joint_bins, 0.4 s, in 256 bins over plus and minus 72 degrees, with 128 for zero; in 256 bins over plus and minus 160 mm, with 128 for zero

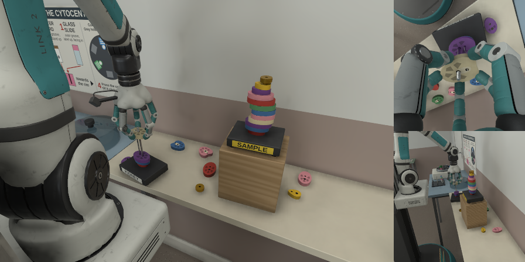R joints -24 0 132 1 48 20, 389 148 160, -2 1 -100, 100 6 -2, 45, tips 0 -27 146, 32 -11 146, 20 28 146, -17 24 146, -34 -11 146. Torso joints 637. Camera -78 -296 523, 76 40 -51, 45 -89 -3

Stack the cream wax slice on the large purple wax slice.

128 140 132 128 112 127 48 128 128 128 128 128 128 128 128 128 128 128 128 128 128 128 128
